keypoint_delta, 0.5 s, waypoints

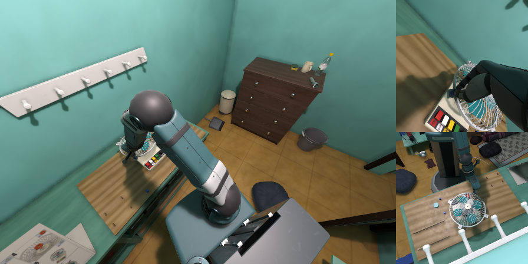R -392 701 404, 0 100 1, -84 0 54, 0, tips 15 37 124, 16 53 126, 7 43 74. Base. Camera 1666, 0 77 64, 100 0 0

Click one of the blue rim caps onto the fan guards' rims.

R500516500504499497496499502t500506500i501494498m500500498 B500500500
